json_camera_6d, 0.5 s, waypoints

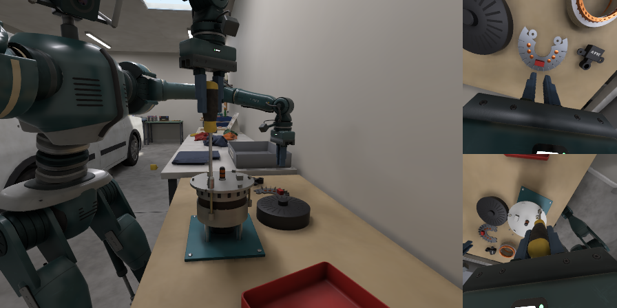R -45 -98 473, -1 98 21, -73 14 -67, 29. L 187 31 858, -1 98 19, -23 -19 95, 15. Base. Camera 327, 0 -98 -19
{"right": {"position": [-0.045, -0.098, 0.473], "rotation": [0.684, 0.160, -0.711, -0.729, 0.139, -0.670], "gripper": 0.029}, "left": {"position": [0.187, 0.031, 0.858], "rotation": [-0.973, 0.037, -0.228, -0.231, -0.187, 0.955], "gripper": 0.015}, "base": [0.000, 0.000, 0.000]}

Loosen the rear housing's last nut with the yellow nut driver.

{"right": {"position": [-0.045, -0.098, 0.473], "rotation": [0.955, -0.047, 0.294, 0.298, 0.203, -0.933], "gripper": 0.000}, "left": {"position": [0.187, 0.032, 0.858], "rotation": [-0.973, 0.037, -0.229, -0.231, -0.187, 0.955], "gripper": 0.015}, "base": [0.000, 0.000, 0.000]}
